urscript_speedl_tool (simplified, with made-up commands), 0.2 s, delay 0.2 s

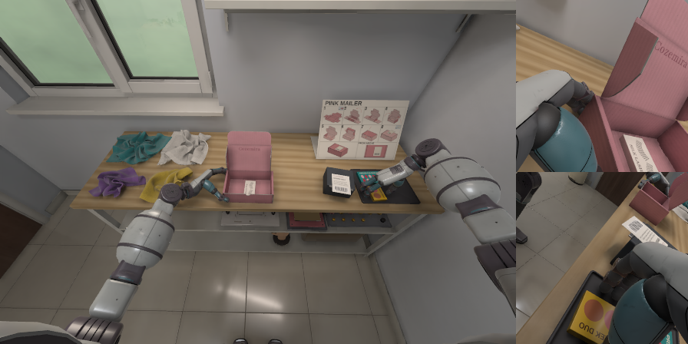R 546 728 491, 1 100 -1, -100 1 -6, 86, tips 21 4 153, 30 111 155, 6 111 154. L -137 716 524, 89 46 0, 0 0 -100, 119, tips 21 20 147, 30 -136 150, 6 -131 154. Base. Head 1 50. Camera 1513, 0 77 64, 100 0 0

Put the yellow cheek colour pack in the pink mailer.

right: speedl(in_tool([-0.002, 0.001, -0.005, -0.04, 0.00, -0.04]), a=5)
right: rq_move(102)
right: set_thumb([0.001, 0.014, 0.000])
right: set_index([0.000, -0.021, 0.000])
right: set_middle([0.000, -0.020, 0.000])
left: speedl(in_tool([0.000, 0.000, 0.000, 0.00, 0.00, 0.00]), a=5)
left: rq_move(1)
left: set_thumb([0.000, 0.000, 0.000])
left: set_index([0.000, 0.000, 0.000])
left: set_middle([0.000, 0.000, 0.000])
set_base([0.000, 0.000, 0.00])
set_head([0.00, 0.00])
